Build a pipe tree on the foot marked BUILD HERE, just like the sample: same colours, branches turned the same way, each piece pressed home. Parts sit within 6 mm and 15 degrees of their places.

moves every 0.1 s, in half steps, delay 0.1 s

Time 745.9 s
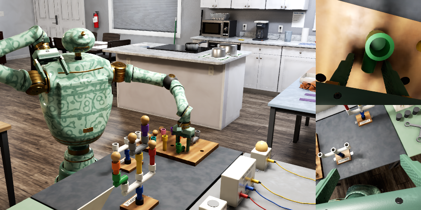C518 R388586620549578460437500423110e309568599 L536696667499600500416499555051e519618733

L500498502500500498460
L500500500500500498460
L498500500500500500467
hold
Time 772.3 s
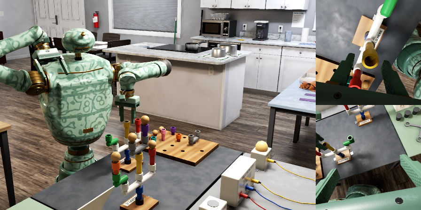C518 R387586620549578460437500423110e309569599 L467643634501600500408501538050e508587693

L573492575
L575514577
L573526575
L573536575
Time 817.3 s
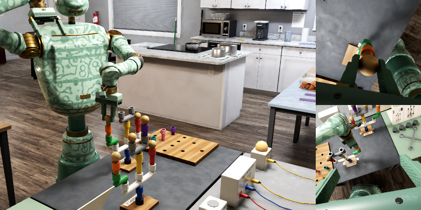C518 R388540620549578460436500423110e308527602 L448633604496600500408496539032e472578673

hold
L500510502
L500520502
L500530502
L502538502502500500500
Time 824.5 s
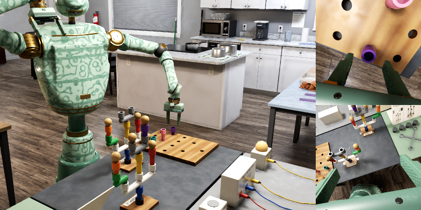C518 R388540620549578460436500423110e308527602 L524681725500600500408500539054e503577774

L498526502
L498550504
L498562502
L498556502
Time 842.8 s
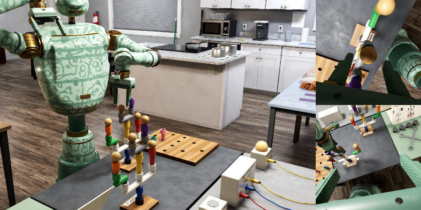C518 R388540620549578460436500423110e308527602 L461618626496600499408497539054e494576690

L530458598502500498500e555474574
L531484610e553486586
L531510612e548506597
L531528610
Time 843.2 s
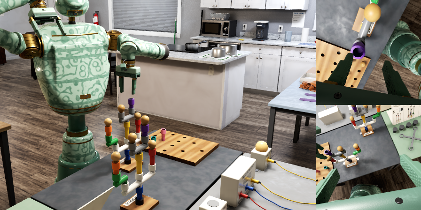C518 R388540620549578460436500423110e308527602 L466611647497600499408498539054e505569704

L529546606502500498500
L528560600
L524572592
L523580582
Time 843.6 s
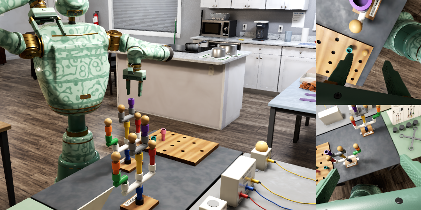C518 R388540620549578460436500423110e308527602 L472622668498600500408498539054e511575726

L519590571
L518596563500498498500
L514602555
L511606547500500498500
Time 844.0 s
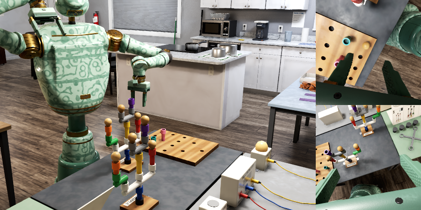C518 R388540620549578460436500423110e308527602 L476641682498600500408499538054e510583745

L510610537
L508612529500500498500
L507614520
L503612514
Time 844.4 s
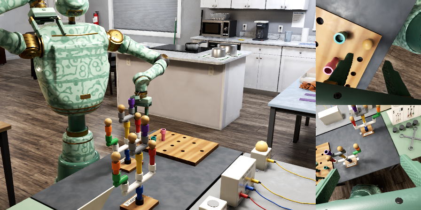C518 R388540620549578460436500423110e308527602 L478664689499600501408499539054e505591754

L501596508
L500574504
L500540500
L500512500
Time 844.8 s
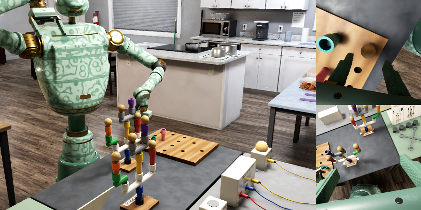C518 R388540620549578460436500423110e308527602 L479683691499600501408499539054e501600754

L500500500
hold
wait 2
L500498498
hold
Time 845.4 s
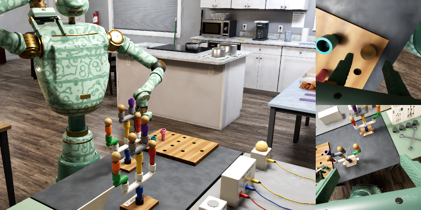C518 R388540620549578460436500423110e308527602 L478683691499600500408499539054e500600754

hold
hold
L498524502
L498550502
L498560502
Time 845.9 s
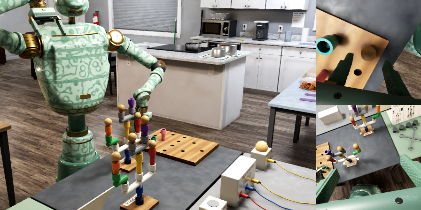C518 R388540620549578460436500423110e308527602 L479685691500600500408499539054e500601753

L500554502
L500534502
hold
hold
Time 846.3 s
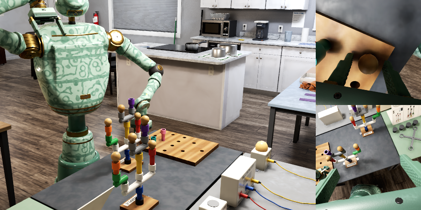C518 R388540620549578460436500423110e308527602 L479696691499600500408499539054e497606751

L500498500500500498460
L500498500500500500460
L498498500500500500460
L500500500500500500490
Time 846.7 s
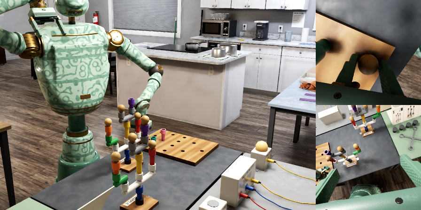C518 R388540620549578460436500423110e308527602 L478696691500600500408500539033e497606751

L500494500500500500490
L500468500500500500490
L500434498
L500406496
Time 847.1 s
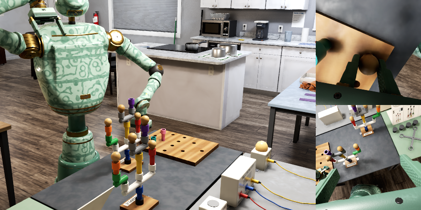C518 R388540620549578460436500423110e308527602 L478693691500600500408500539032e498605752

L499390492
L499384486
L497384480
L496384472
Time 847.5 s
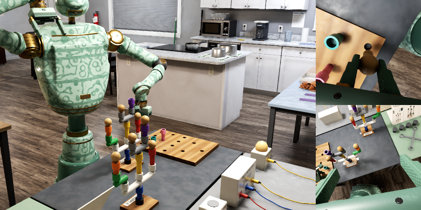C518 R388540620549578460436500423110e308527602 L478672689500600500408500539032e503596754

L496386466
L495388460
L493390453
L492392445
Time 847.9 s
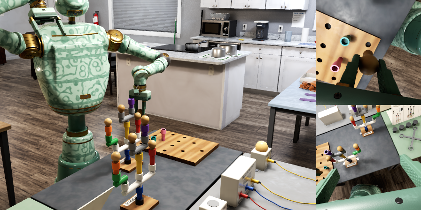C518 R388540620549578460436500423110e308527602 L477648683500600500408500539032e508588748

L490396439
L488400435
L488406431
L489412425
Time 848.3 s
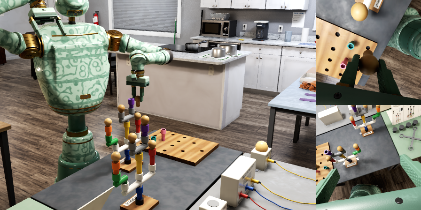C518 R388540620548578460436500423110e308527602 L475627671500600500408500539032e511579733

L487416417e490452413
L486424411
L484438409
L485472421
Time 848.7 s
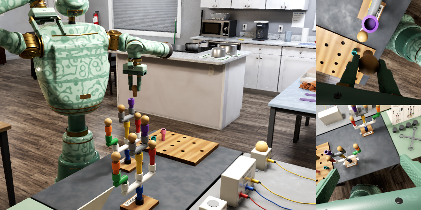C518 R388540620548578460436500423110e308527602 L473609654500600501408500539032e509568714

L490504441
L496514470
hold
hold
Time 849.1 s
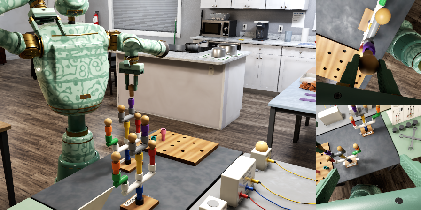C518 R387540620548578460436500423110e308527602 L471607641500600501408500539032e504566703

hold
hold
hold
hold
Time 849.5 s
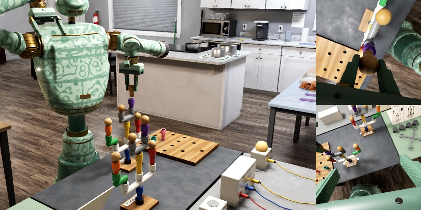C518 R388540620549578460436500423110e308527602 L471607641500600500408500538032e504566703

hold
hold
L498506504
L496512504
L496516504
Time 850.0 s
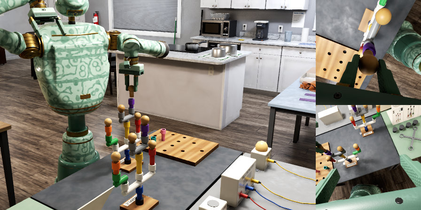C518 R388540620549578460436500423110e308527602 L471608641500600500408500538032e504566703

L498514502
L498514502
L500512500
L500508500
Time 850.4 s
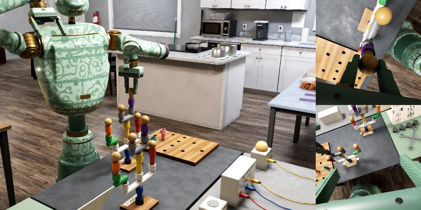C518 R388540620549578460436500423110e308527602 L470611641500600500408500538032e504568703

hold
hold
L500510502
L500520502e498524504
L500528502
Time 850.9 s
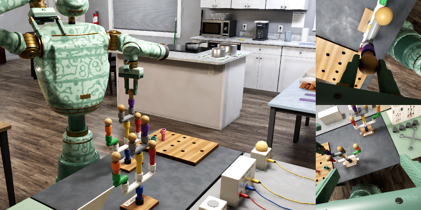C518 R388540620549578460436500423110e308527602 L470612641500600500408500538032e504570704

L500532500
L500532500500500502500
L500536500
hold
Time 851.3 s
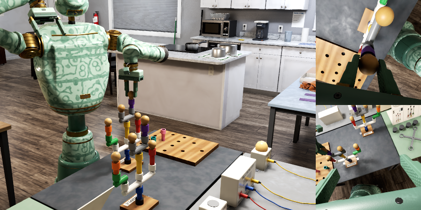C518 R387540621549578460436500423110e308527602 L470615642500600500408500539032e504573704

hold
L500516500
L500506500
L500502500
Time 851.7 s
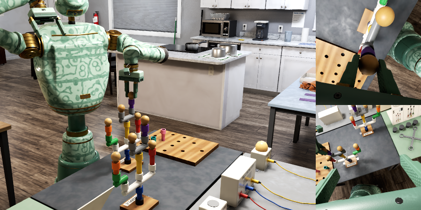C518 R387540621549578460436500423110e308527602 L470616641500600499408500539032e504574704

L500498500
hold
hold
L500498502
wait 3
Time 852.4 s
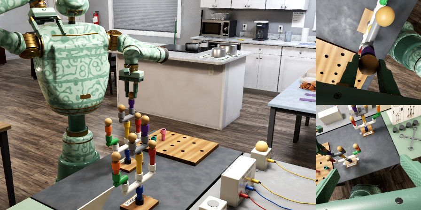C518 R388540620549578460436500423110e308527602 L470616641500600500408500539032e504573704

L500498502502500500522
hold
hold
hold
L498484500
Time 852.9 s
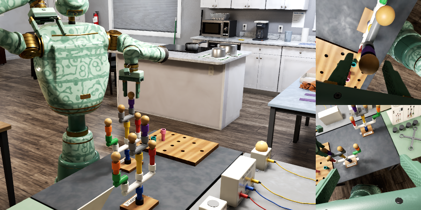C518 R388540620549578460436500423110e308527602 L470615641500600500408500539054e504573704

L498456500
L481438513
L454438531
L427454549e500460494
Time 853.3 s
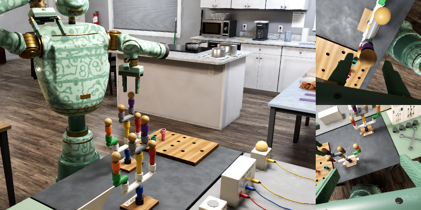C518 R388540620548578460436500423110e308527602 L469608642500600500408500539054e505567703

L410476558500500500500
L414492557
L433496546
L456498529
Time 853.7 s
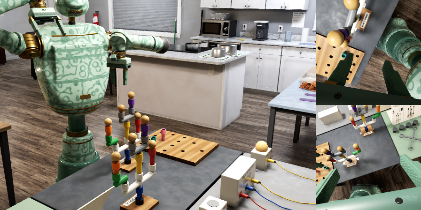C518 R387540620549578460436500423110e308527602 L453602653500600500408501538054e504559702

L479498513
L494500504
hold
hold
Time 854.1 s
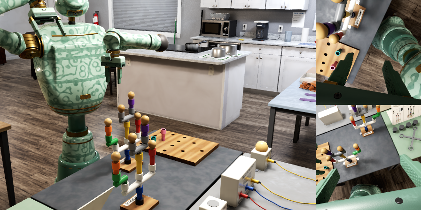C518 R388540620549578460436500423110e308527602 L447602656500600500408500538054e503557700

hold
hold
L498498500
hold
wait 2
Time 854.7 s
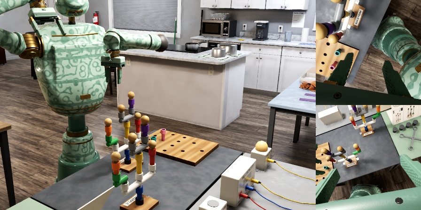C518 R388540620549578460436500423110e308527602 L447601656500600500408500538054e503557700

hold
hold
hold
hold
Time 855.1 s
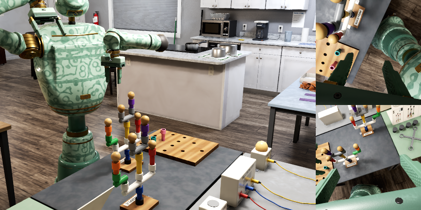C518 R388540620549578460436500423110e308527602 L447601656500600500408500538054e503557700

hold
hold
hold
hold
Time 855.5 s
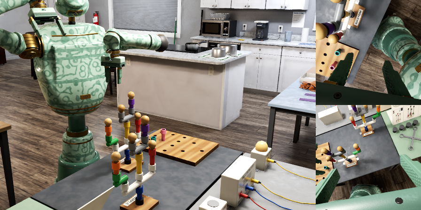C518 R388540620549578460436500423110e308527602 L447601656500600500408500538054e503557700

done
